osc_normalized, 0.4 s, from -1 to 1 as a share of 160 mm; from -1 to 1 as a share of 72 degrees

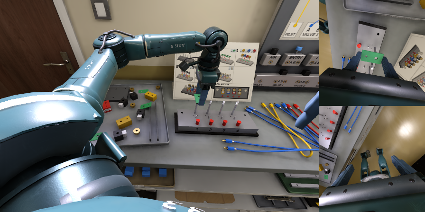R 349 -51 1206, 0 0 -100, 0 -100 0, 110. L 504 257 1042, 0 0 -100, 74 67 0, 59. Base. Head 46 40. Camera 89 61 1355, 54 55 -64, 72 -70 0

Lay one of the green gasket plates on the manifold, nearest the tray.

[0.000, 0.000, 0.000, 0.000, 0.000, 0.000, -1.00, -0.002, 0.004, -0.039, 0.000, 0.000, 0.000, 0.10, 0.000, 0.000, 0.000, 0.000, 0.000]
